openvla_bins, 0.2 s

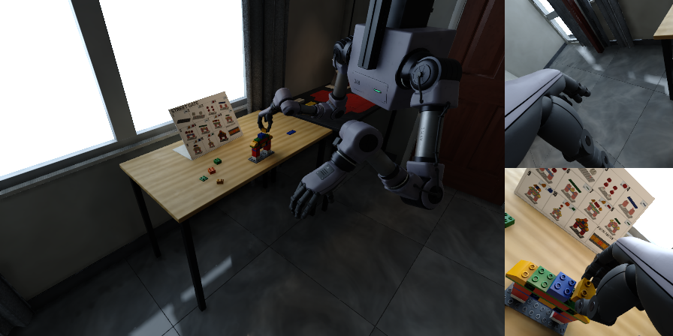R 70 -215 1462, 2 83 55, -74 -36 57, 25, tips 15 27 124, 22 67 125, 5 66 125, -12 43 56, -28 41 50. L 170 101 752, 1 83 55, 96 -17 23, 96, tips 15 12 123, 26 -105 124, 5 -106 125, -16 -106 122, -40 -102 103. Base. Camera 789, -1 -83 -55

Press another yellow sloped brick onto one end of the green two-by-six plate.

128 134 131 128 128 128 27 128 128 128 128 128 128 128 128 128 128 128 128 128 128 128 128 128 128 128 128 128 255 128 128 128 128 128 128 128 128 128 128 128 128 128 128 128 128 128 128
